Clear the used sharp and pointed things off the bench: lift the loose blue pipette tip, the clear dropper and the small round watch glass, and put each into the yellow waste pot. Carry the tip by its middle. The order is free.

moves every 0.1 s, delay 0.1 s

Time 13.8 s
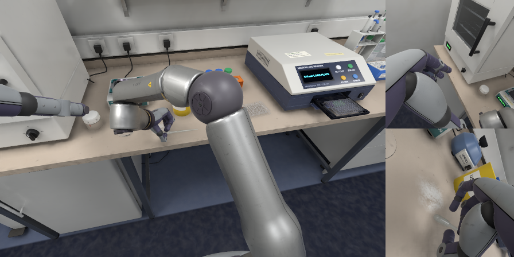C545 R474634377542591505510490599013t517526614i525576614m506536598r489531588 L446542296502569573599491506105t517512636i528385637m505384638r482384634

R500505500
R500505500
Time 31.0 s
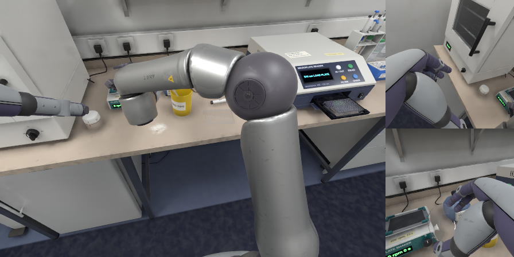C545 R457595395447564557553472580071t516512637i527600638m505599638r489528570 L446542296502568573599491506105t517512636i528385637m505384638r482384634

R544497525496493515500
R546497526495492515500
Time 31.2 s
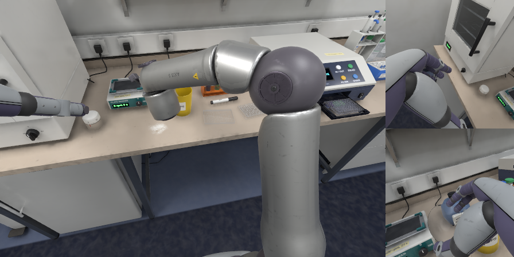C545 R464595399440560553552478583071t516512637i527600638m506598638r489528570 L446542296502568573599491506105t517512636i528385637m506384638r482384634

R545497525496492515500
R544498524496492515500
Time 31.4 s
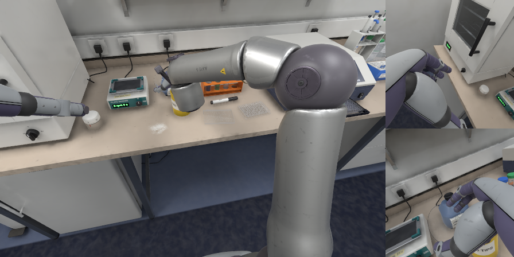C545 R473594405430554547548487587071t516512637i527600638m505598638r489528570 L446542296502568573599491506105t517512636i528385637m505384638r482384634

R539501521496493513500
R527510515497496510500
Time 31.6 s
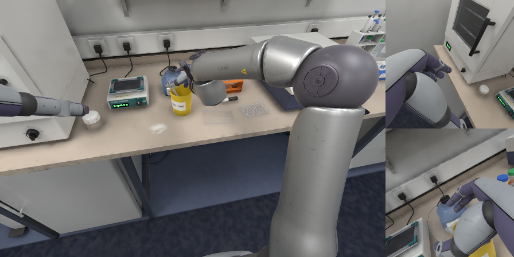C545 R482593409422547541543494590071t516512637i527600638m506598638r489528570 L446542296502568573599491506105t517512636i528385637m506384638r482384634

R513517507498497507500
R503511502499498504500
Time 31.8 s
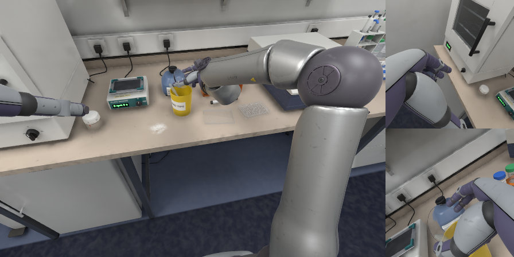C545 R487597412417542536540500592071t516512637i527600638m506598638r489528570 L446542296502568573599491506105t517512636i528385637m506384638r482384634

hold
R499500500
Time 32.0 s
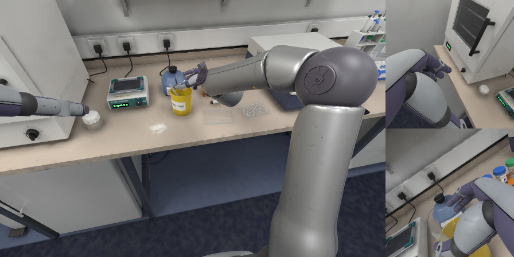C545 R488597412416541536539501592071t516512637i527600638m506598638r489528570 L446542296502568573599491506105t517512636i528385637m505384638r482384634

hold
hold
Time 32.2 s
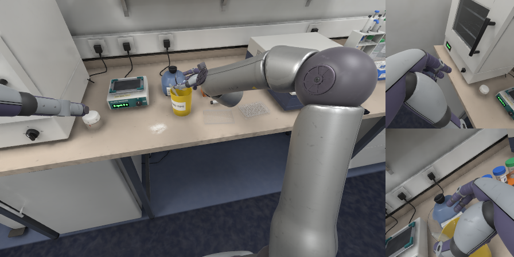C545 R488598412416541536539500592071t516512637i527600638m505599638r489528570 L446542296502569573599491506105t517512636i528385637m505384638r482384634

R499507501
R498514502
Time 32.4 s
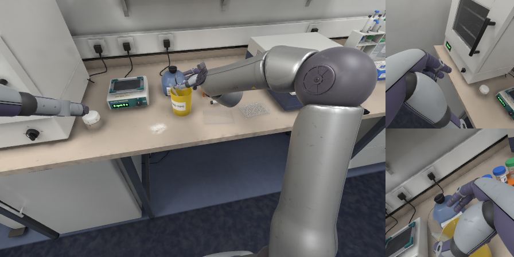C545 R487598412416541536540500592071t516512637i527600638m506599638r489528570 L446542296502569573599491506105t517512636i528385637m506384638r482384634

R498511502501500500500
hold
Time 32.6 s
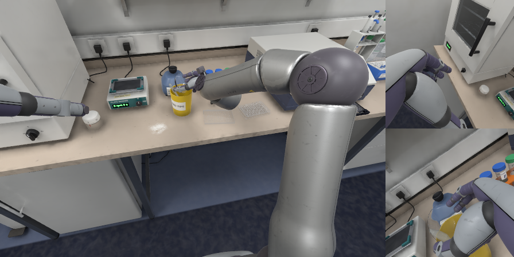C545 R487601413416541536539500592071t516512637i527600638m506599638r489528570 L446542296502569573599491506105t517512636i528385637m506384638r482384634

R500500500
hold
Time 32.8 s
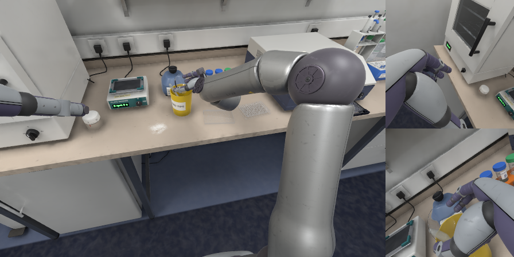C545 R487601413416541536540499592071t516512637i527600638m505599638r489528570 L446542296502569573599491506105t517512636i528385637m505384638r482384634

Rt500507500i500496501m500497500
Rt500503500i500499500m500499500
R500499500t500499500i500501500m500501500
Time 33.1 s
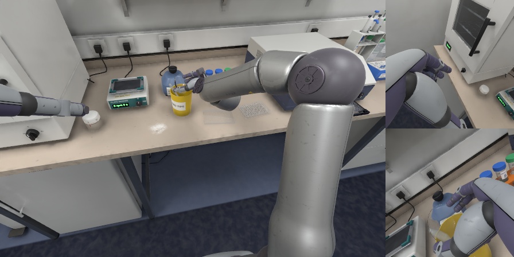C545 R487601413416541536540499592071t516511637i527600638m505599638r489528570 L446542296502569573599491506105t517512636i528385637m505384638r482384634

Rt500499500i500501500m500501500
R500498500t500498500i500502500m500502500
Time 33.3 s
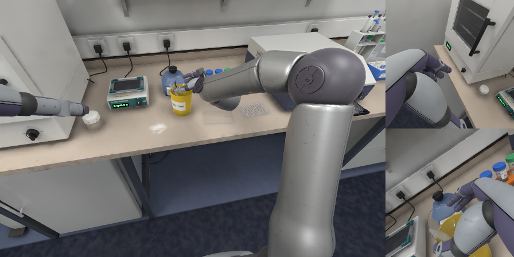C545 R487601413416541536540500592074t516510637i527601638m506600638r489528570 L446542296502569573599491506105t517512636i528385637m506384638r482384634

Rt500498500i500502500m500503500
R500498500t500493500i501505500m500505500r500500503
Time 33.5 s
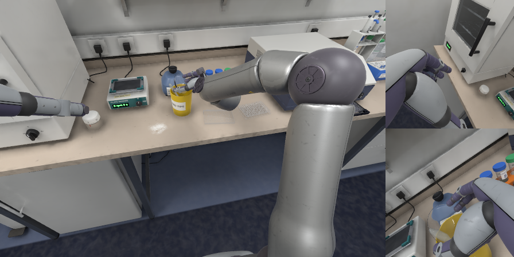C545 R487601413416541536540500592075t516509637i527602638m505600638r489528570 L446542296502569573599491506105t517512636i528385637m506384638r482384634

Rt500486500i501510500m500510500r500501510
R501498500t501485500i501507500m500512500r500501512
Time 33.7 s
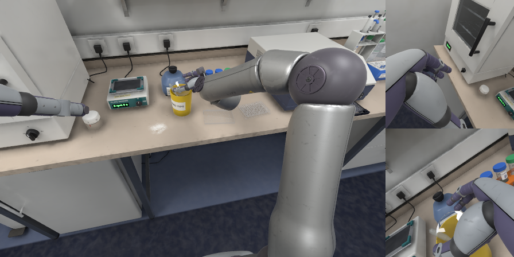C545 R487601413416541536539499592083t516505637i527606638m506604638r489528572 L446542296502569573599491506105t517512636i528385637m506384638r482384634

R507494497t501488499i500505499m500507499r500502510
R514489494i500503499m500502500r500502508
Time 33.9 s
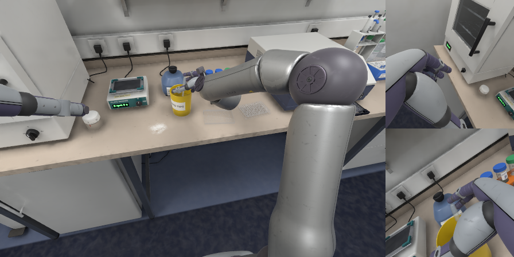C545 R487600413416541536539499592099t516496637i528611638m506611638r489529579 L446542296502569573599491506105t517512636i528385637m505384638r482384634

R522483489i500501500
R528480484r500501503
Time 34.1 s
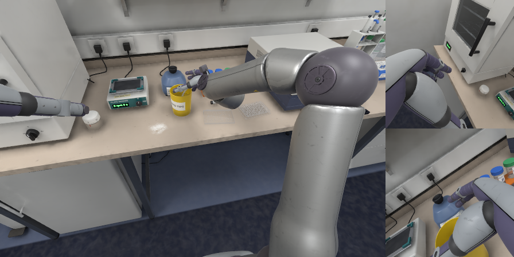C545 R490598411416540536540499592106t517491637i528613638m506613638r489530585 L446542296502569573599491506105t517512636i528385637m505384638r482384634

R533478478
R535479474r500500501
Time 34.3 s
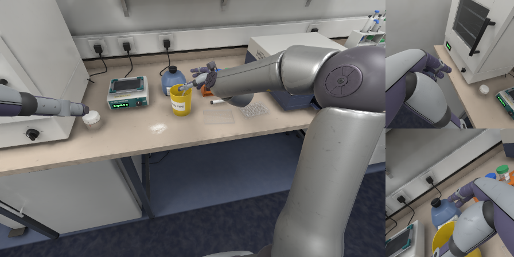C545 R496593408416540537540499592106t517490636i528613638m506613638r489530587 L446542296502569573599491506105t517512636i528385637m505384638r482384634

R534480473
R531481475
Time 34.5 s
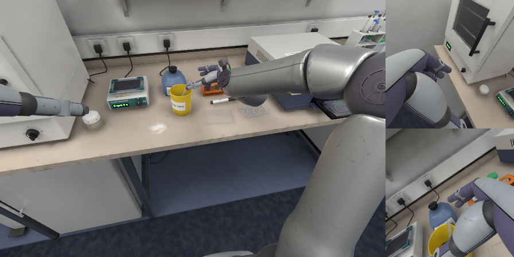C545 R504589402416541537540499592106t517490636i528612638m506613638r489531588 L446542296502569573599491506105t517512636i528385637m505384638r482384634

R525485480
R519489485
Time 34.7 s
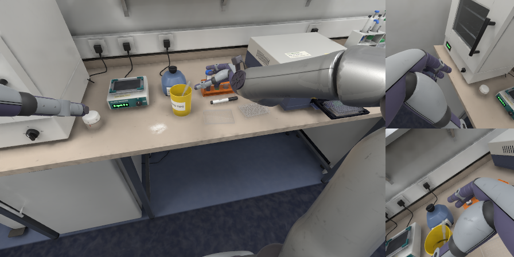C545 R511585397416541537540499592106t517490636i528612638m505613638r489531588 L446542296502569573599491506105t517512636i528385637m505384638r482384634

R510494492
hold
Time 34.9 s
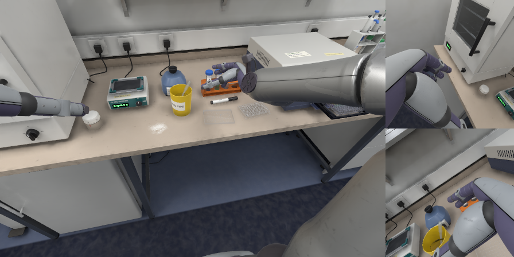C545 R516582392416541536540499592106t517490636i528612638m505613638r489531588 L446542296502569573599491506105t517512636i528385637m506384638r482384634

hold
R499500500
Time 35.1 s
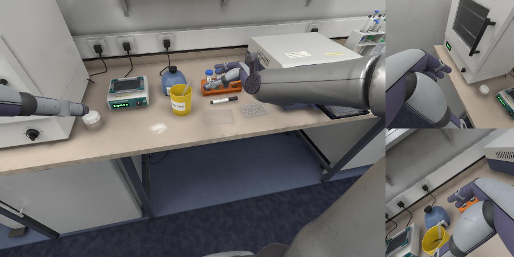C545 R516582392416541536540499592106t517490636i528612638m505613638r489531588 L446542296502569573599491506105t517512636i528385637m506384638r482384634

hold
R500500500
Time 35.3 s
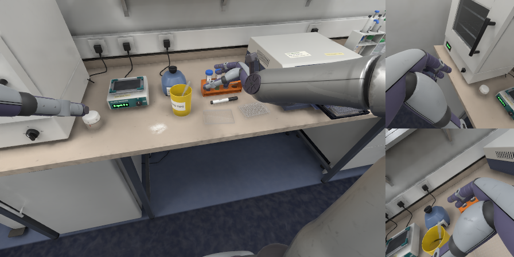C545 R516582392416541536540499592106t517490636i528612638m505613638r489531588 L446542296502569573599491506105t517512636i528385637m506384638r482384634

hold
hold
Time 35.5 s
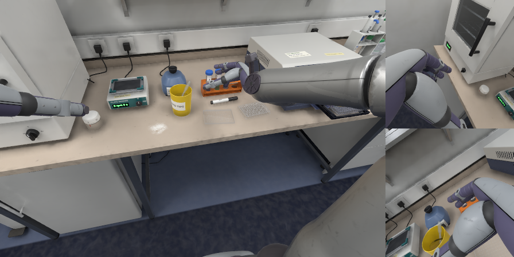C545 R516582392416541536539499592106t517490636i528612638m506613638r489531588 L446542296502569573599491506105t517512636i528385637m506384638r482384634

hold
hold
